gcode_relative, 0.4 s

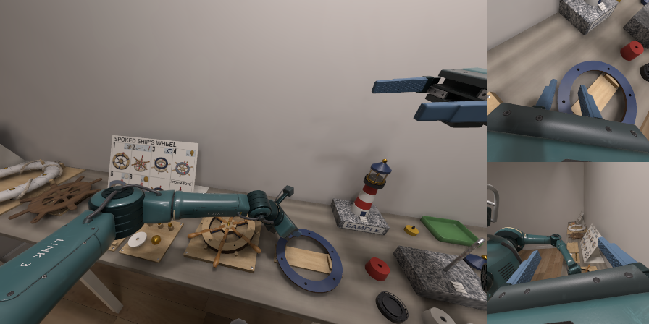R 373 -246 486, 19 98 -7, 97 -18 13, 110. L 474 -177 57, 23 -62 -75, -93 -35 1, 42. Base. Camera 119 -2 525, 86 -2 -51, -2 -100 0

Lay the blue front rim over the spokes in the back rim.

T2 G91 G1 X3.3 Y0.9 Z-20.6 A0.0 B-0.5 C0.5 S41.8
